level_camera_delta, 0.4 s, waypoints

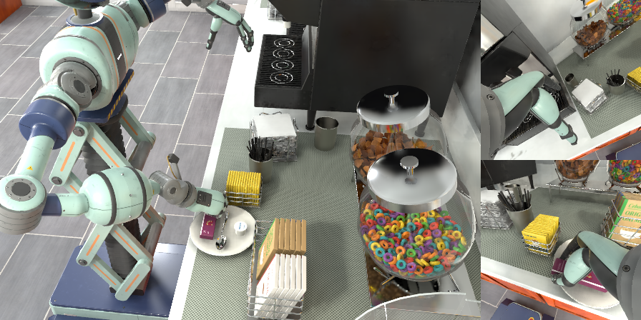R -79 919 916, -2 87 50, 99 9 -11, 18, tips 15 23 124, 15 70 126, 6 43 71, -10 40 63. L -35 627 1283, 1 100 0, -99 1 11, 96, tips 15 12 123, 21 -106 124, 4 -106 125, -13 -107 122. Camera 947, 0 64 77, 100 0 0

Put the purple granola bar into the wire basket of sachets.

R511379410503515502486t500505499i500495499m500500500r500500500 L500500500
